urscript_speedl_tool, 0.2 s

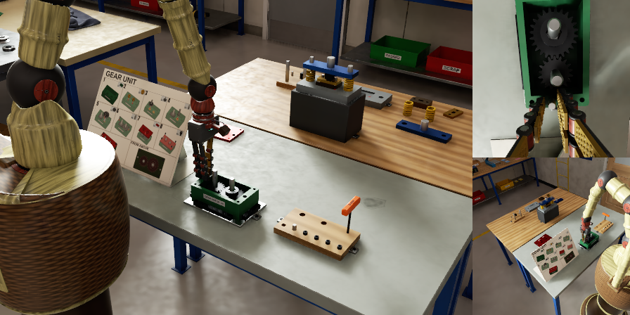R -93 894 1473, 1 100 0, -59 1 -80, 20. Base. Camera 981, 0 50 87, 100 0 0

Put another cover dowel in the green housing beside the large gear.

speedl(in_tool([0.001, -0.001, -0.049, 0.00, 0.00, 0.00]), a=5)
rq_move(217)
set_base([0.000, 0.000, 0.00])
